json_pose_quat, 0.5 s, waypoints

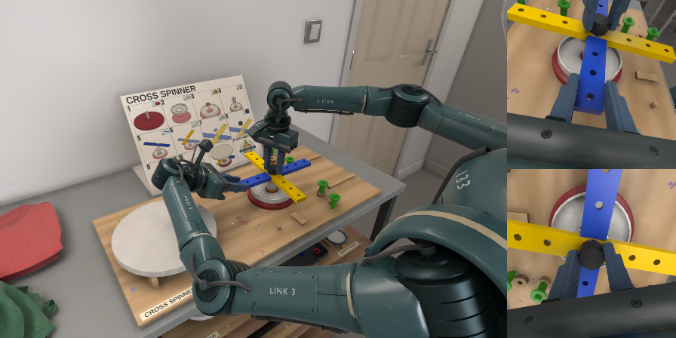R 570 31 112, 1 1 -100, 94 34 1, 29. L 574 143 94, -5 -90 -44, -100 5 0, 30. Base. Camera 2 531 588, 67 -51 -54, -59 -81 3
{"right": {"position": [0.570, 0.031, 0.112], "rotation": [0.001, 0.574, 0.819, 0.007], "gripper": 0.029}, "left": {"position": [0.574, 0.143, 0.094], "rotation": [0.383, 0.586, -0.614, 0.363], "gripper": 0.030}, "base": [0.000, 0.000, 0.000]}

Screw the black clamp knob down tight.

{"right": {"position": [0.570, 0.031, 0.111], "rotation": [0.000, 0.542, 0.840, 0.006], "gripper": 0.000}, "left": {"position": [0.570, 0.143, 0.094], "rotation": [0.376, 0.599, -0.602, 0.370], "gripper": 0.026}}
